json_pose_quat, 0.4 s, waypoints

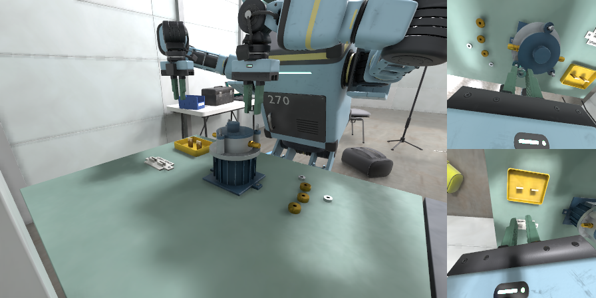R 429 -297 221, -1 0 -100, -30 95 0, 18. L 450 38 213, 0 -1 -100, 1 -100 1, 19. Base. Camera 915 335 311, -71 -61 -36, -65 76 -1
{"right": {"position": [0.429, -0.297, 0.221], "rotation": [0.003, 0.152, -0.988, 0.000], "gripper": 0.018}, "left": {"position": [0.450, 0.038, 0.213], "rotation": [0.004, 1.000, 0.003, 0.002], "gripper": 0.019}, "base": [0.000, 0.000, 0.000]}

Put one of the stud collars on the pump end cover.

{"left": {"position": [0.441, -0.040, 0.210], "rotation": [0.007, 1.000, 0.002, 0.004], "gripper": 0.014}}
